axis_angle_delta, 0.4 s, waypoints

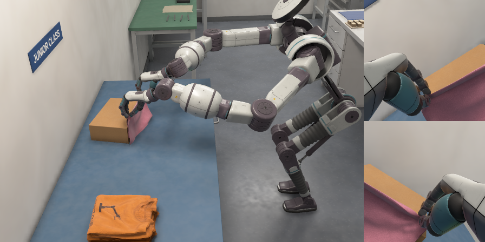R 962 228 942, 40 -8 -92, 90 -18 40, 0, tips 22 53 151, 30 68 154, 6 67 153. L 1004 454 952, 40 -7 -92, -90 18 -40, 0, tips 23 -51 151, 31 -68 154, 6 -64 152. Base. Camera 682 2127 1892, 4 -86 -51, -100 -2 -4

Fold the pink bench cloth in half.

right position: -2.3 -0.5 3.4; rotation: -0.06 -1.00 -0.03 1.0; thumb: 0.3 1.9 -0.8; index: -0.1 -1.3 -0.5; middle: 0.0 -0.3 -0.2
left position: -2.8 -0.5 1.9; rotation: -0.41 -0.91 -0.01 1.1; thumb: 0.1 -1.9 -0.7; index: -0.1 1.5 -0.6; middle: 0.0 0.2 -0.1
base: 0.0 0.0 0.0
